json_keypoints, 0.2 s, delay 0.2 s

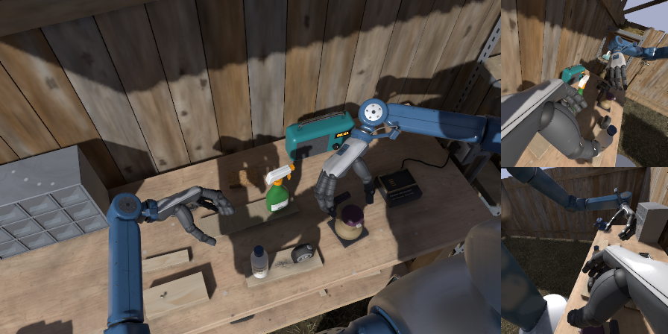R 515 -42 1139, -63 0 -77, -1 100 0, 100, tips 22 6 177, 30 127 178, 6 127 178, -18 128 173, -39 130 154. L 585 344 1134, -55 -57 -61, -73 69 1, 88, tips 21 -11 177, 30 -121 179, 5 -121 178, -18 -122 173, -39 -125 155. Camera 28 376 2219, 55 -14 -83, -31 -95 -5
{"right": {"points": [591.3, -42.4, 1232.3, 515.8, -102.4, 1139.1, 515.0, 17.4, 1139.7], "thumb": [21.7, 5.8, 176.8], "index": [30.3, 126.7, 178.0], "middle": [6.0, 127.2, 177.9], "ring": [-18.0, 127.7, 173.0], "little": [-39.2, 130.3, 153.8]}, "left": {"points": [650.5, 412.9, 1207.2, 545.3, 381.3, 1134.6, 623.9, 306.8, 1134.0], "thumb": [21.4, -11.3, 176.8], "index": [29.8, -120.7, 178.6], "middle": [5.4, -121.1, 178.3], "ring": [-17.6, -122.2, 172.7], "little": [-39.0, -125.4, 155.1]}}

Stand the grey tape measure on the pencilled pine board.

{"right": {"points": [592.1, -111.0, 1242.6, 515.8, -172.0, 1150.7, 514.2, -52.2, 1150.6], "thumb": [21.7, 5.9, 176.8], "index": [30.2, 126.9, 178.0], "middle": [6.0, 127.3, 177.9], "ring": [-18.0, 127.8, 173.0], "little": [-39.2, 130.3, 153.9]}, "left": {"points": [650.3, 412.2, 1207.3, 544.9, 380.9, 1134.7, 623.8, 306.0, 1134.0], "thumb": [21.6, -11.5, 176.8], "index": [29.7, -120.9, 178.6], "ring": [-17.6, -121.5, 172.7], "little": [-38.9, -125.4, 155.1]}}
